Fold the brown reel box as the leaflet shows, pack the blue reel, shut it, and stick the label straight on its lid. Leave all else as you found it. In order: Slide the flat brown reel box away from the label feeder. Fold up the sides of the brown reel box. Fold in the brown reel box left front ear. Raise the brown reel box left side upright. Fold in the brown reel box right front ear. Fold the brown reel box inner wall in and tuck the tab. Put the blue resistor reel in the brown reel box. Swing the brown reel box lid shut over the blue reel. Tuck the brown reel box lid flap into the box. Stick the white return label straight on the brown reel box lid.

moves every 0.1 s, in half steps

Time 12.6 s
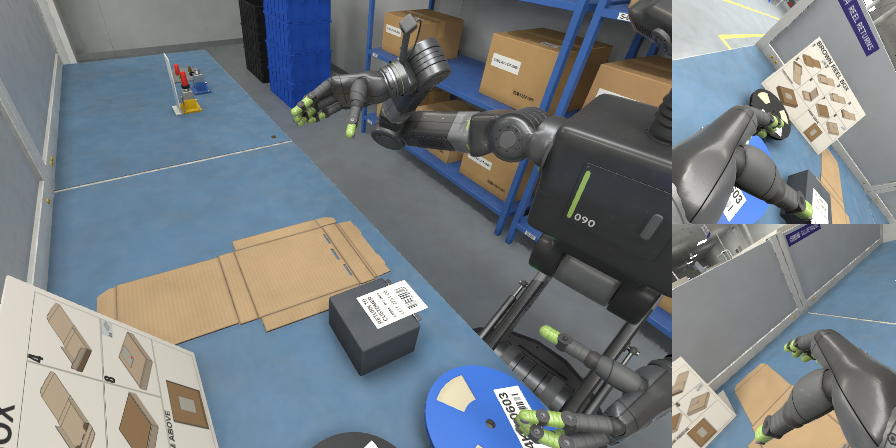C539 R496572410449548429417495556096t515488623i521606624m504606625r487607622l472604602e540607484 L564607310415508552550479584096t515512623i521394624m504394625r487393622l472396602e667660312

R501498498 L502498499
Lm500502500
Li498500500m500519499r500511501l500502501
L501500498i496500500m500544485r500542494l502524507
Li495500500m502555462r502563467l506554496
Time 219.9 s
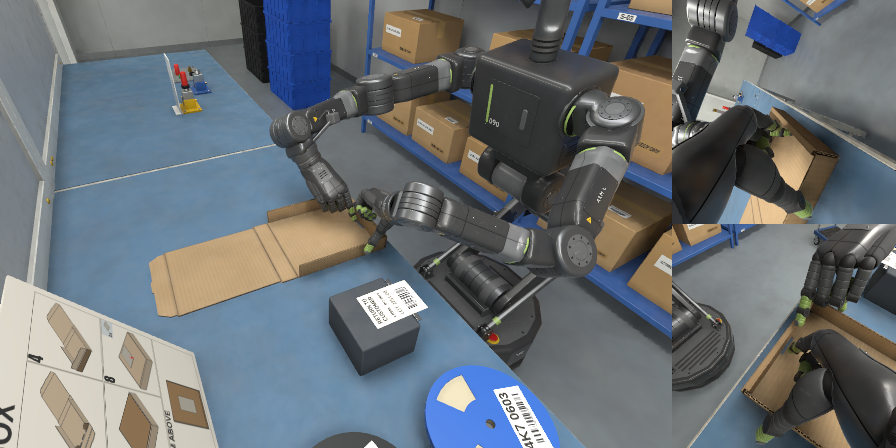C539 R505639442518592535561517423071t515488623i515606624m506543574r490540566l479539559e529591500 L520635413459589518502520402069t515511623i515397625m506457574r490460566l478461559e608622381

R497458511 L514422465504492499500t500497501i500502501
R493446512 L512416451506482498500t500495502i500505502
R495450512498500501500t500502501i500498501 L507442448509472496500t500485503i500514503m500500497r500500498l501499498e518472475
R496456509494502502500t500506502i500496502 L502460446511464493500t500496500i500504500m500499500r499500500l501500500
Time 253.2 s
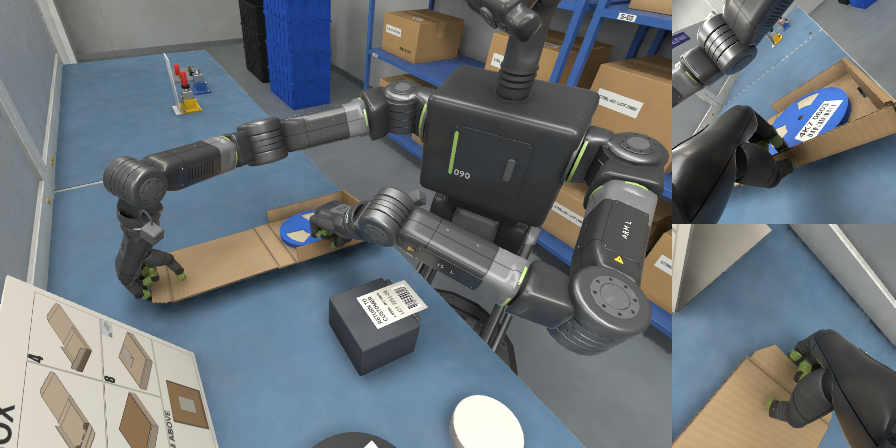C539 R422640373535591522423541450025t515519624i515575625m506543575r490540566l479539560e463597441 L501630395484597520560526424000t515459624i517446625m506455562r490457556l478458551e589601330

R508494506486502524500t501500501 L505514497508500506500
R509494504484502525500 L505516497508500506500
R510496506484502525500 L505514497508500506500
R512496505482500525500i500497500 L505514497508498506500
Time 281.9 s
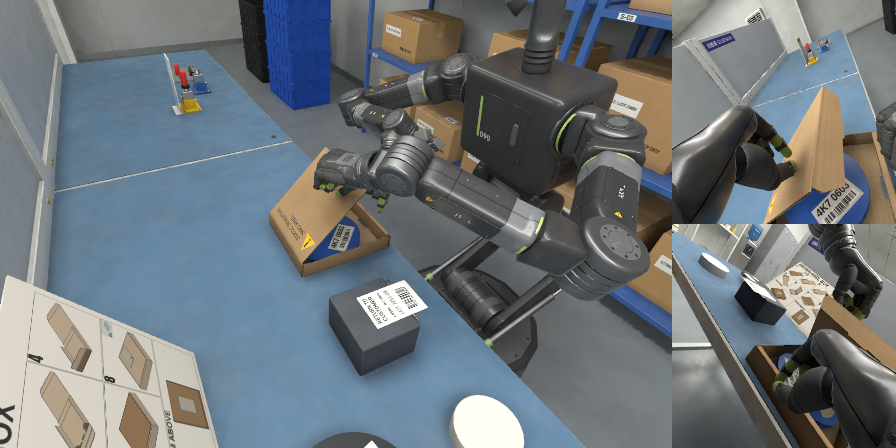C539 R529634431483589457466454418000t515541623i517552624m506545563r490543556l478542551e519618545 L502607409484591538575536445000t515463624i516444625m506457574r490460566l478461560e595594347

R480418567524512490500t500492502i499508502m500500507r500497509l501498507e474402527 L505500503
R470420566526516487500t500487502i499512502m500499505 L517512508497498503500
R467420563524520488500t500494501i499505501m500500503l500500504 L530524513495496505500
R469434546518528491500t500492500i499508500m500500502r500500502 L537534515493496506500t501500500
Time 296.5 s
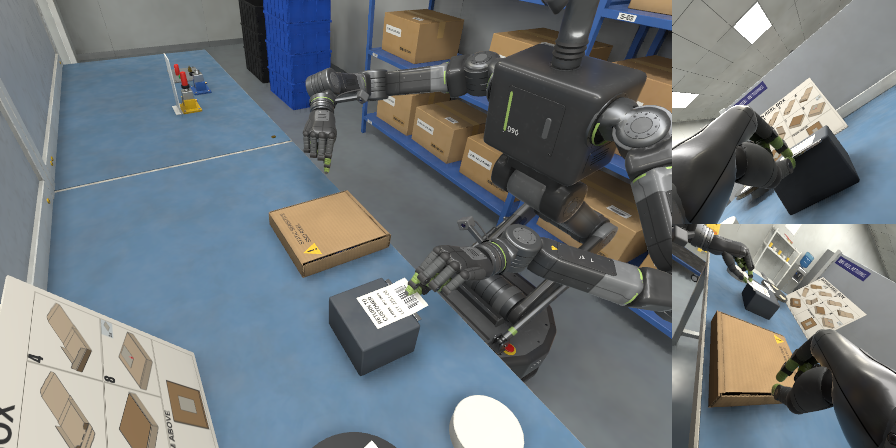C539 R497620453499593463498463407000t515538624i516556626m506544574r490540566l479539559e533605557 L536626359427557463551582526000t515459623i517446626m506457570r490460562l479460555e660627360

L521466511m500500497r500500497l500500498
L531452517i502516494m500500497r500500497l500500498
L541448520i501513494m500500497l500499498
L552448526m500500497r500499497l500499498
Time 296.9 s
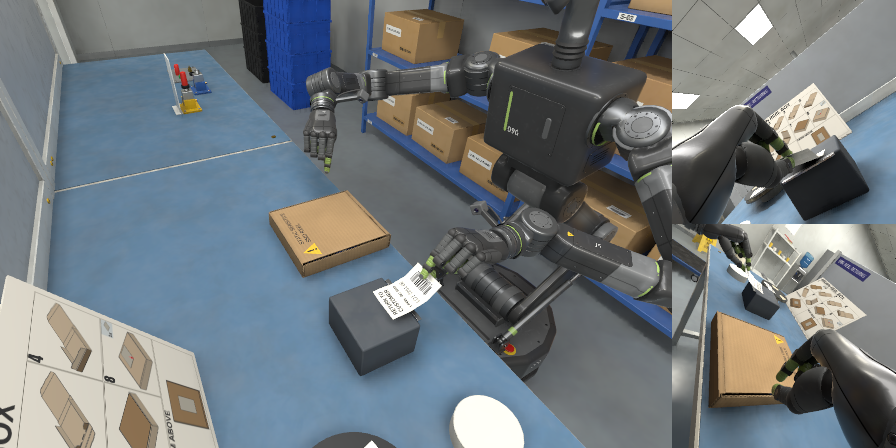C539 R497620453499593463498463407000t515538624i516556626m506544574r490540566l479539559e533605557 L542619362427558464551582526000t515458623i517448625m506457567r490460559l479460553e663624358

L564448537e537464484
L558452555i502513495m500499497l500499498e520476489
L537460571502498501500r499499499e485500500
L492476579505498503500e430536516
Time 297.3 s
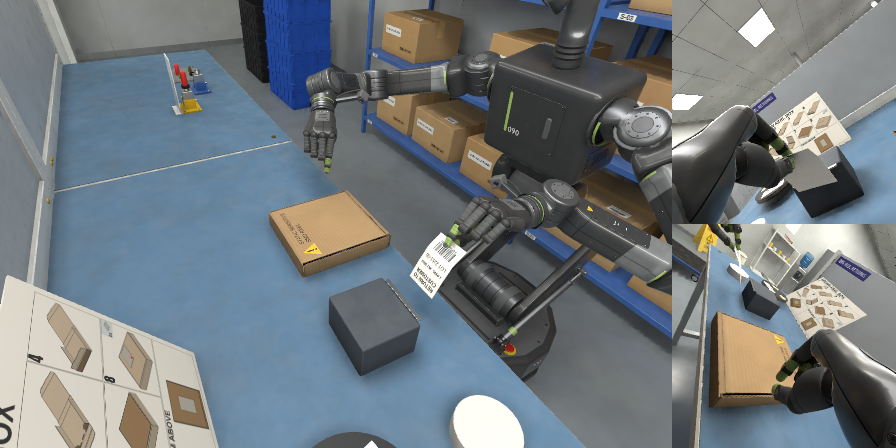C539 R497620453499593463498463407000t515538624i516556626m506544574r490540566l479539559e533605557 L552609374427557464551582527000t515458623i517448625m506455563r490459556l478459551e667620356

L450488584505496503500e386556532
L425500584504496501500t502489496r500498499e366560548
L421496585505496503500e368546557
L425496584505496503500e380536563
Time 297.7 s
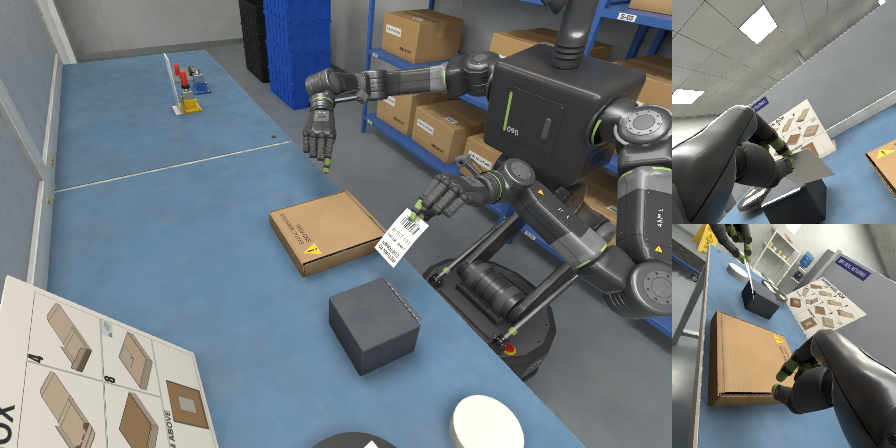C539 R497620453499593463498463407000t515538624i516556626m506544574r490540566l479539559e533605557 L538609391427558464549582531000t515459623i517449625m506455563r490457556l478459551e642630364

R499498498 L425496584505496503500e386526569
R474500488500496500500 L424498582505496503500e395518573
R444504475500492500500 L426498580505498505500e406510574
R427504467500490500500 L426500580505498505500e413504577
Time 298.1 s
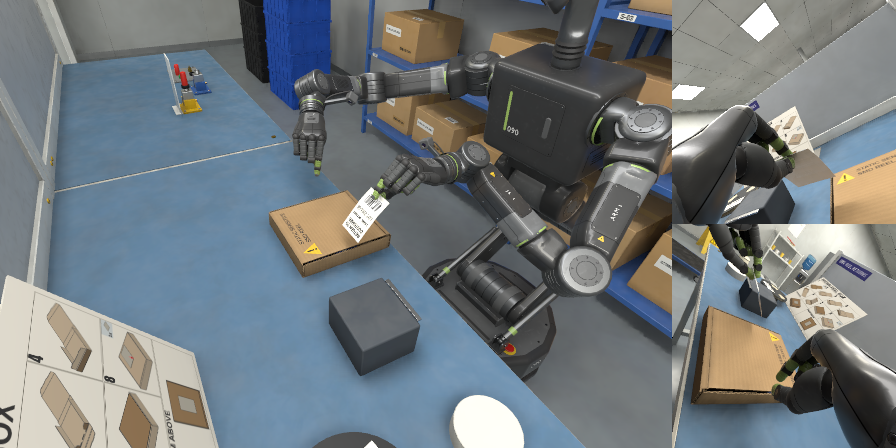C539 R489621450501593463501463407000t515538624i516556626m506544574r490540566l479539559e531605551 L522608408426557464546581535000t515459623i517449625m506455563r490457556l478459551e620634379

R427506466500490500500 L426498580505496503500e418498580
R429504467501492502500 L426496581507496502500e423490584
R435504472501492502500 L431496576505498503500e432486580
R460500482 L459496548e461490549
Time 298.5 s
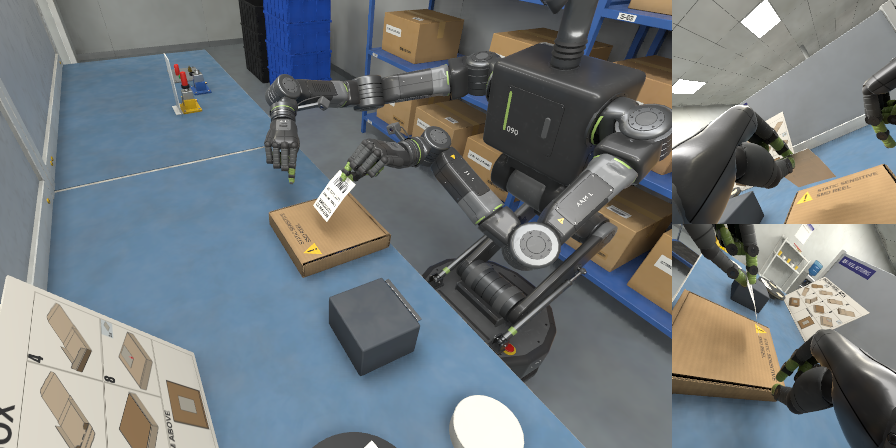C539 R476622444503593463507462408000t515538624i516556626m506544574r490540566l479539559e527602533 L508608422427558464544581539000t515459623i517449625m506455563r490457556l478459551e604632396

L488498518501500502500e486498518
hold
hold
hold
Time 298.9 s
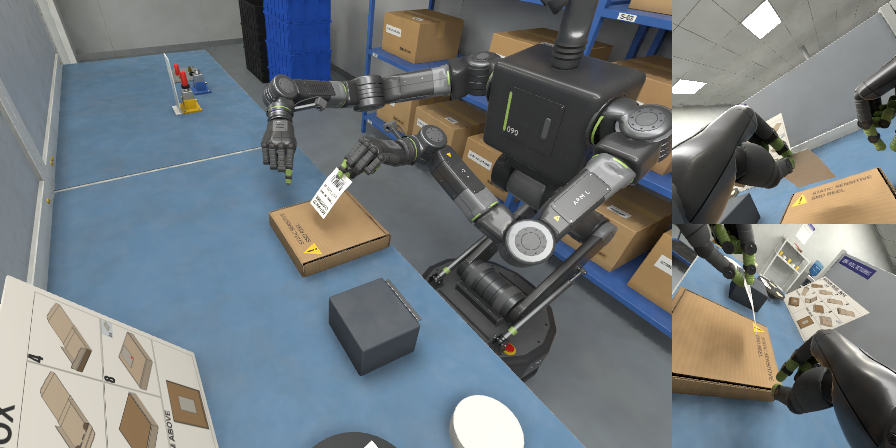C539 R474622443503593463507463408000t515538624i516556626m506544574r490540566l479539559e527602530 L506608425426557464543581539000t515459623i517449625m506455563r490457556l478459551e603632398

hold
hold
L503498495
hold
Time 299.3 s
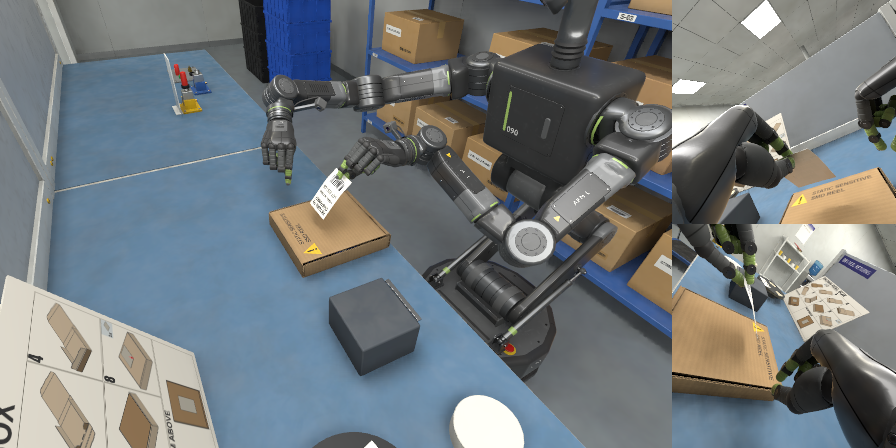C539 R474622443503593463507463407000t515538624i516556626m506544574r490540566l479539559e527602530 L506608424426557464544581539000t515459623i517449625m506455563r490457556l478459551e603632398

Lt503489496i502512495
hold
hold
R509500487 L495512495
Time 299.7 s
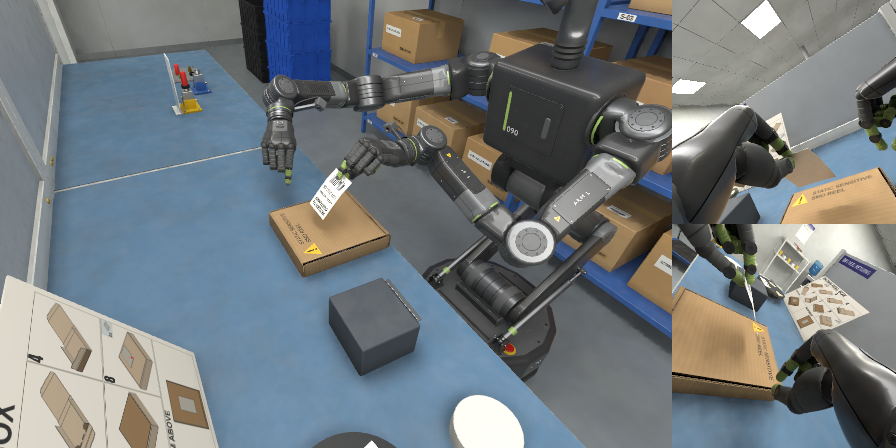C539 R474622443503593463507463407000t515538624i516556626m506544574r490540566l479539559e527602530 L506609424426557464544581539000t515459623i517449625m506455563r490457556l478459551e603632398

R516502473 L485524491
R520504466500498500500 L480532489500498500500
R520504466 L482530488
R520504466 L485534491
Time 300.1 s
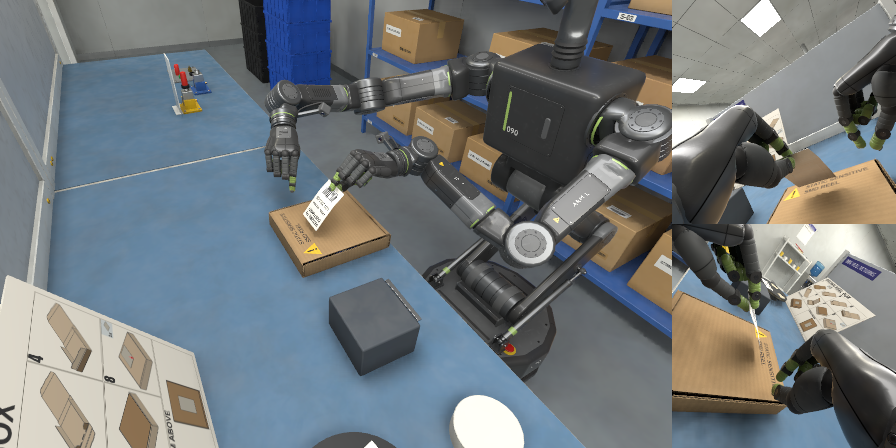C539 R477623437503593463508463408000t515538624i516556626m506544574r490540566l479539559e527603527 L502615422427557464543581540000t515459623i517449625m506455563r490457556l478459551e604634399

R520502468 L492534494
R520502468 L502534499e508510500
R520504468 L514534505e512512499
R520504466 L520534507501500498500e513514501
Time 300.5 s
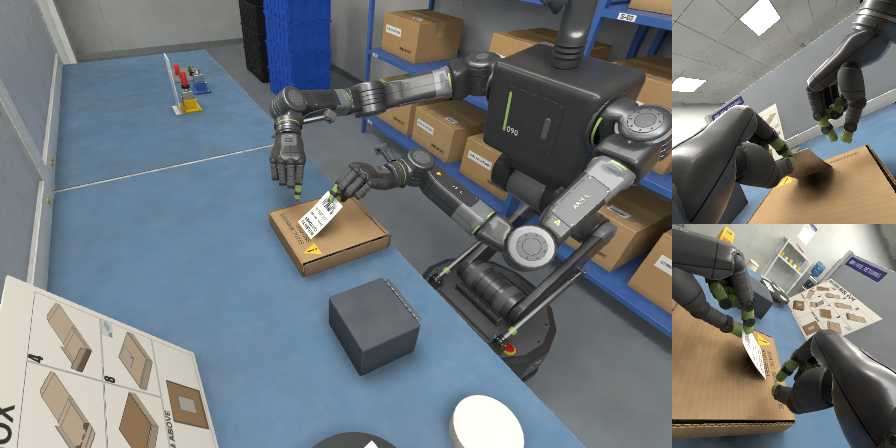C539 R481625430504593463508463408000t515538624i516556626m506544574r490540566l479539559e527604524 L502623422427557464543581540000t515459623i517449625m506455563r490457556l478459551e606636399

R520502466 L521532509503500497500
R520502466 L519532509505500495500
R520504468 L517532508504500493500
R520510466 L511520503
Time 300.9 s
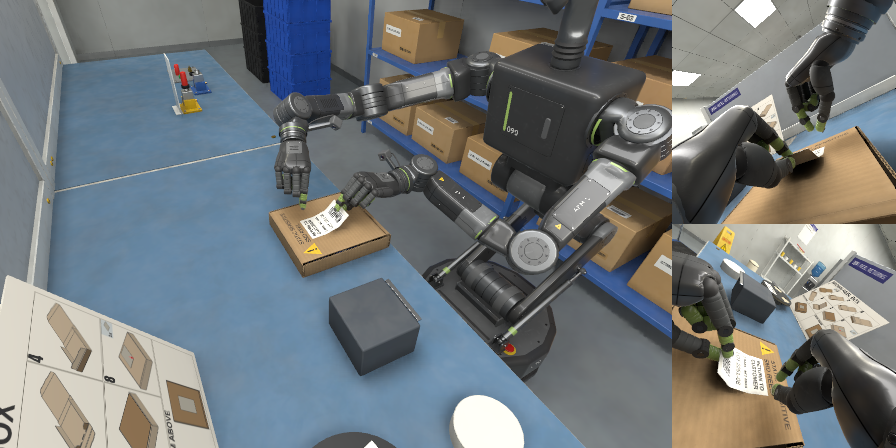C539 R484626423504593463508463408000t515538624i516556626m506544574r490540566l479539559e528605521 L505630424429561465547578542000t515459623i517449625m506455563r490457556l478459551e609640400

R521514463
R521518463
R522518465
R518526473
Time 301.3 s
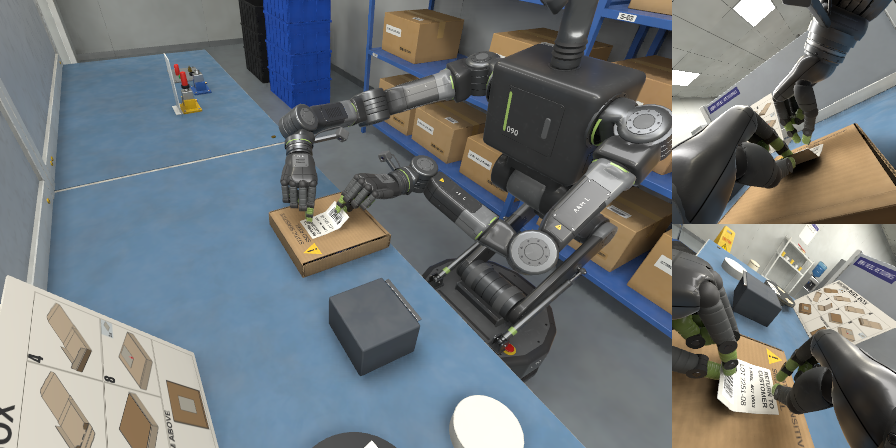C539 R488630417504593463508463408000t515538624i516556626m506544574r490540566l479539559e529607516 L505631424429561465547578542000t515459623i517449625m506455563r490457556l478459551e609640400

R514530482e505510488
R508522492
hold
Rt500497501
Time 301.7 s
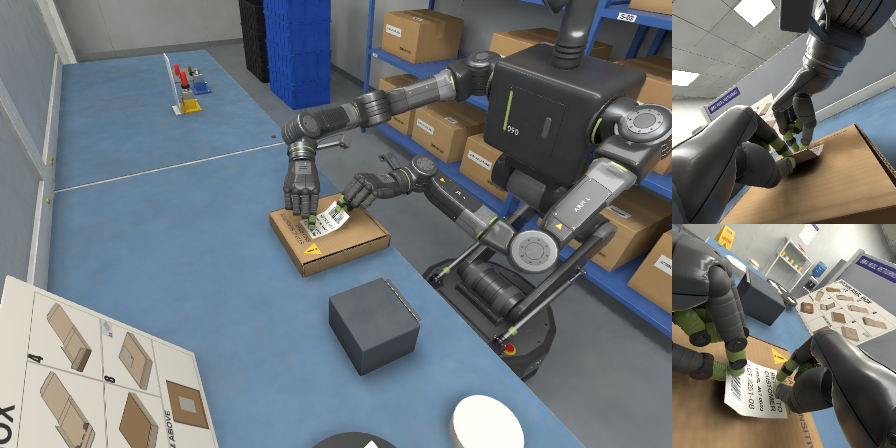C539 R489633414503593462508462408000t515541623i516556626m506544574r490540566l479539559e529608515 L506630424429561465547578542000t515459623i517448625m506455563r490457556l478459551e609640400

Rt501495502 L502498499
hold
Rt501494502
Rt501493502
L502496501t504489496
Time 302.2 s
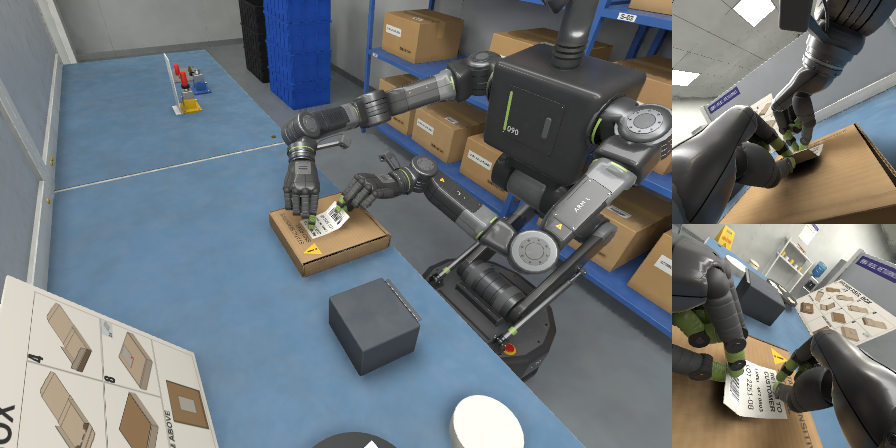C539 R489633414503593462508462408000t515540624i516556626m506544574r490540566l479539559e529608515 L506631424429562465547578542000t515459623i517448625m506455563r490457556l478459551e609640400

Rt501492502
hold
Rt501492502
Rt501491502
hold
Rt501491502 Lt502494498i501506498
Rt501491502 Lt499500500i500501500
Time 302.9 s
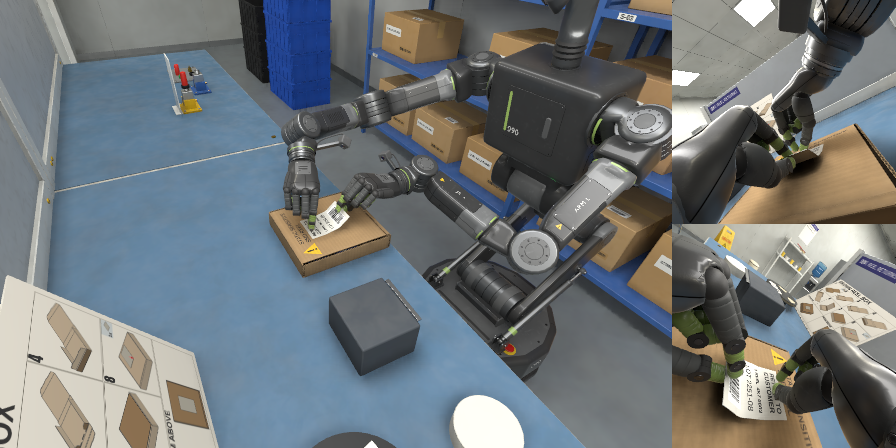C539 R489633414503593462508462408000t515539624i516556626m506544574r490540566l479539559e529607515 L506630424429561465547578542000t515459623i517448625m506455563r490457556l478459551e609640400

Rt501490503 Lt500501500i500499500
L502496499t500502500i500499500
Lt501502500i500498500
Rt501490502 Lt501503500i500497500
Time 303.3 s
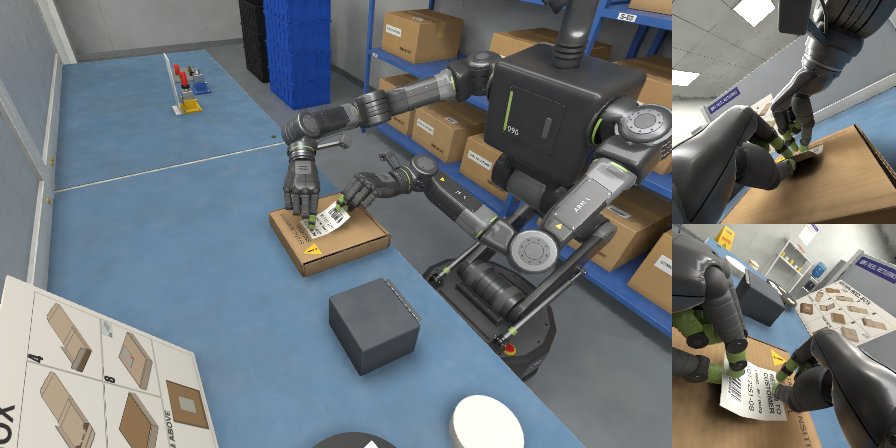C539 R489633414503593462508462408000t515539624i516556626m506544574r490540566l479539559e529607515 L506630424429561465547578542000t514461624i517447625m506455563r490457556l478459551e609640400

Rt501489502 Lt501504500i499497500
hold
hold
Lt502501500i500499500
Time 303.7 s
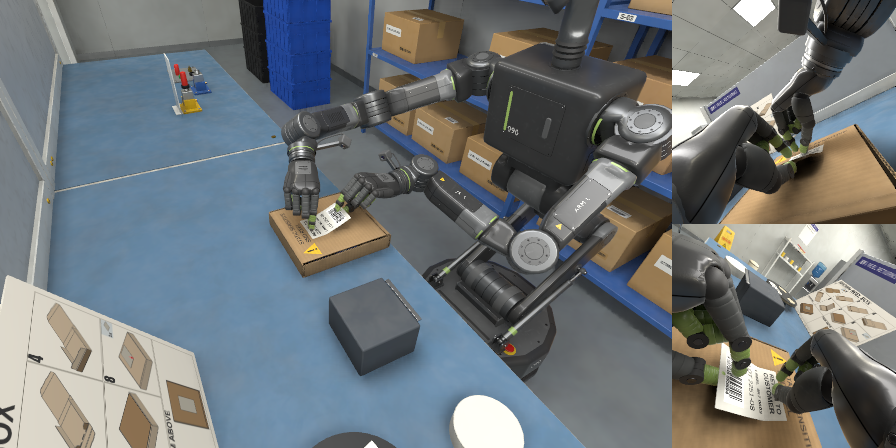C539 R489633414503593462508462408000t515538624i516556626m506544574r490540566l479539559e529607515 L506630424429562465547578542000t514465624i516444625m506455563r490457556l478459551e609640400

Rt502489502 Lt502506500i499493500m500500502r500502502l500501501
Lt502509500i499492500m500500504r500501504l500501503
Rt502488502 Lt502509500m500503506r500503505l501502507
Lt502507501m500501507r500501506
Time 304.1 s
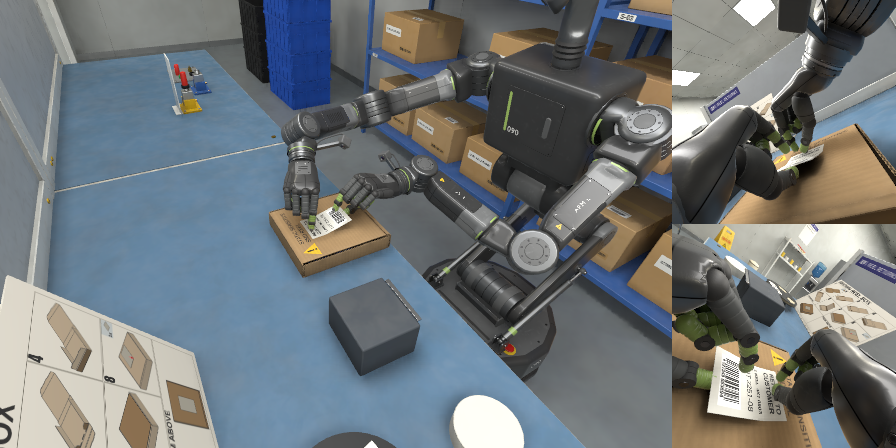C539 R489633414503593462508462408000t515538624i516556626m506544574r490540566l479539559e529607515 L505630424429562465547578542010t515473624i515437625m506457568r490460560l479461556e609640400

L523494510499500498500t502505501m500499504
Rt501489503 L558492522500500494500t500500501i500499500m500499504r500500504l500500502e517512493
L578492506498504492500t499496500r500500502l500500502e532514471
L574490466492510492500t499495500m500500502r500500502e548504438
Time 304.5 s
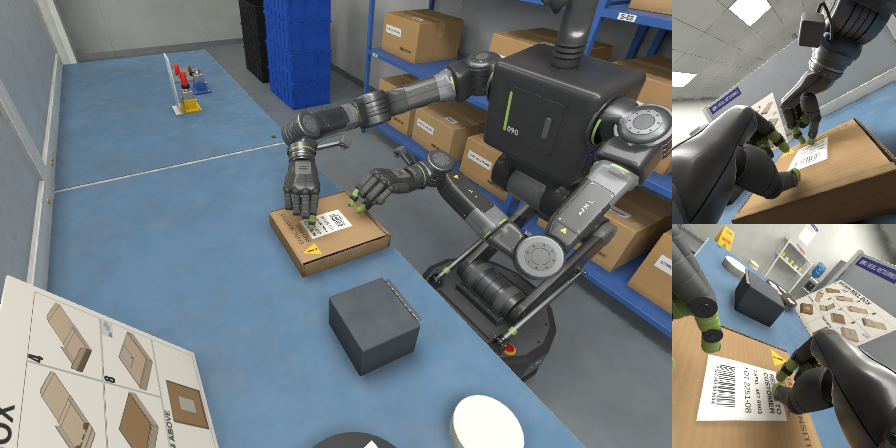C539 R489633414503592462508462408000t515538624i516556626m506544574r490540566l479539559e529608515 L517629426431564466551576540012t516473624i515436625m506457573r490460565l479461559e612642398

R512510507t502488503 L565490431487512489500m500500502e562492413
R526508514 L559486416487514489500m500500501r500500501e568480406
R541510522502498499500t503487503 L554478415491514490500t500502500i500497500e571472407
R548510527 L548472415497512490500e568464414
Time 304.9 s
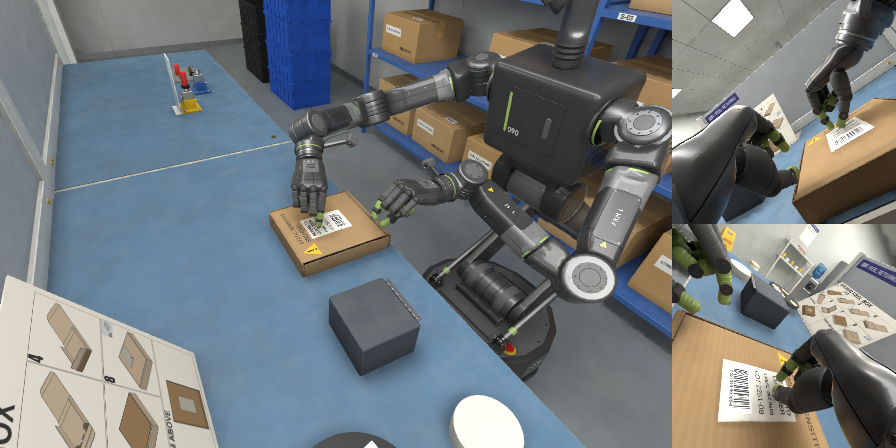C539 R493633416503592462508462408000t514537624i516556626m506544574r490540566l479539559e529609520 L527627412432566467559575530011t516471625i515435625m506457574r490460566l479461560e626639379

R548510527 L544466414502510491500t500504500i500496500e568454420
R548510525 L544466414504510491500e573448425
R546510525t504489502 L536470433504508493500e559456443
R546510525 L520484466e532476471
